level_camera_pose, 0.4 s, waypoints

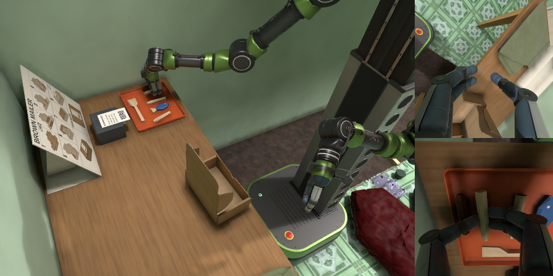R -207 1002 1139, 1 100 -1, 55 -1 -83, 11, tips 0 -14 128, 12 14 130, -12 14 131. L 348 842 475, -16 91 -39, -34 -42 -84, 23, tips 0 21 146, 12 -20 147, -12 -20 147. Base. Camera 1019, 4 76 65, 100 -5 0
R448751535501600499555499417011t500500500i500500500m500500500 L587710369484591461466458416023t500500500i500500500m500500500 B500500500

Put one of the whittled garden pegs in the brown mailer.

R458740523501600502557501418000t500504498i500496499m500496499 Li500499500m500499500
